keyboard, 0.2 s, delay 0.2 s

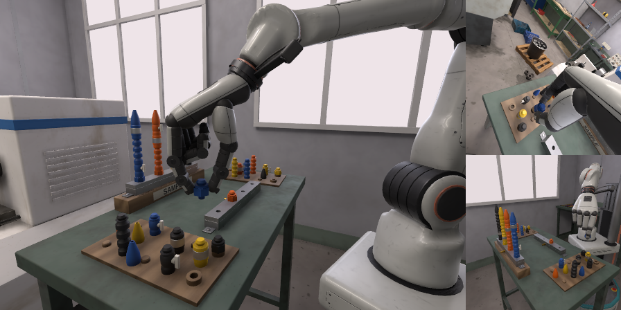R -56 130 385, 0 100 -1, -99 0 -15, 8, tips 21 45 176, 22 86 178, 10 62 90, -14 59 80, -31 59 73. Base. Camera 1108, 0 20 98, 100 -1 0

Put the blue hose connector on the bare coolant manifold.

> d5 f18 w42 e1 x8
